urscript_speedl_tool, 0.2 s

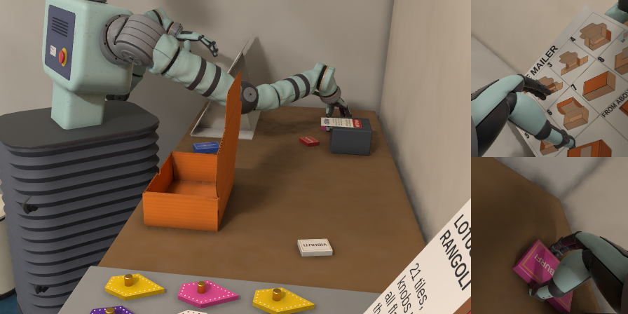R 331 541 1587, 0 100 0, 79 0 62, 56, tips 13 6 104, 18 75 106, 4 75 105. L -100 363 1740, 44 89 -9, -88 45 17, 74, tips 12 4 104, 18 -82 105, 3 -82 105. Base. Camera 556, 1 38 92, 100 -2 0

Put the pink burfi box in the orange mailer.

speedl(in_tool([-0.003, -0.003, -0.008, 0.00, 0.00, 0.00]), a=5) # right
rq_move(127) # right
set_thumb([0.000, -0.019, 0.000]) # right
set_index([0.000, -0.012, 0.000]) # right
set_middle([0.000, 0.013, -0.005]) # right
speedl(in_tool([0.000, 0.000, 0.000, 0.00, 0.00, 0.00]), a=5) # left
rq_move(20) # left
set_thumb([0.000, 0.000, 0.000]) # left
set_index([0.000, 0.000, 0.000]) # left
set_middle([0.000, 0.000, 0.000]) # left
set_base([0.000, 0.000, 0.00])
